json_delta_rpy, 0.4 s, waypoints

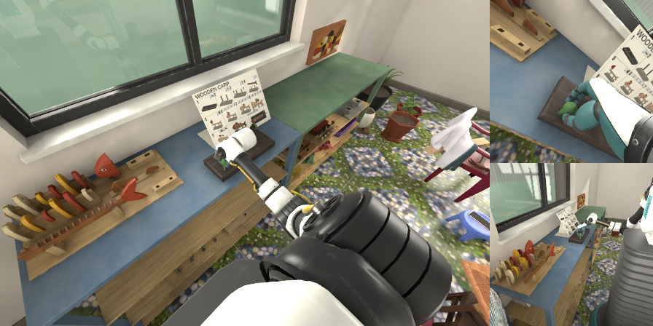R 524 -377 88, 1 3 -100, 100 -1 1, 21, tips 15 29 124, 24 65 125, 6 64 125, -10 40 61, -20 38 55. Base. Head -43 49. Camera 49 -58 740, 48 -45 -76, -68 -73 0

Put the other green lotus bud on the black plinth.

{"arm": {"position": {"x": 0.5, "y": 0.1, "z": -3.5}, "rotation": {"roll": -0.3, "pitch": -0.3, "yaw": 0.0}, "grip": 0.06, "thumb": {"thumb_x": 0.8, "thumb_y": 10.1, "thumb_z": -2.3}, "index": {"index_x": -0.6, "index_y": -4.7, "index_z": -1.5}, "middle": {"middle_x": 0.0, "middle_y": -3.9, "middle_z": -1.1}, "ring": {"ring_x": -0.2, "ring_y": 0.3, "ring_z": 0.1}, "little": {"little_x": 0.6, "little_y": -0.1, "little_z": 0.2}}, "base": {"forward": 0.0, "left": 0.2, "turn_left": 0.0}}
